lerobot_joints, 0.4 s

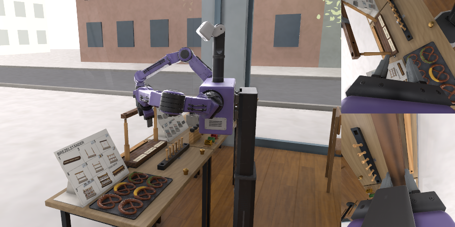R joints 141 9 6 82 7 -70 -54, 578 -270 330, 0 0 -100, 98 -20 0, 36. L joints 126 68 60 131 101 59 -108, 412 113 354, 13 -58 -81, -53 65 -55, 46. Torso joints 826. Base. Camera -69 1631 792, 22 -94 -24, -97 -22 -1
{"right_j1.pos": 140.7, "right_j2.pos": 9.1, "right_j3.pos": 5.6, "right_j4.pos": 82.0, "right_j5.pos": 6.9, "right_j6.pos": -69.7, "right_j7.pos": -54.5, "right_grip.pos": 38, "left_j1.pos": 125.7, "left_j2.pos": 67.7, "left_j3.pos": 60.3, "left_j4.pos": 130.6, "left_j5.pos": 100.5, "left_j6.pos": 59.1, "left_j7.pos": -107.9, "left_grip.pos": 49, "t1.pos": 825.6, "forward.pos": 0.0, "left.pos": 0.0, "turn_left.pos": 0.0}

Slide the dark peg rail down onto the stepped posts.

{"right_j1.pos": 138.9, "right_j2.pos": 8.9, "right_j3.pos": 5.5, "right_j4.pos": 82.7, "right_j5.pos": 5.9, "right_j6.pos": -66.7, "right_j7.pos": -55.3, "right_grip.pos": 27, "left_j1.pos": 125.7, "left_j2.pos": 67.7, "left_j3.pos": 60.2, "left_j4.pos": 130.6, "left_j5.pos": 100.5, "left_j6.pos": 59.1, "left_j7.pos": -107.9, "left_grip.pos": 49, "t1.pos": 825.7, "forward.pos": 0.1, "left.pos": 0.0, "turn_left.pos": 0.0}
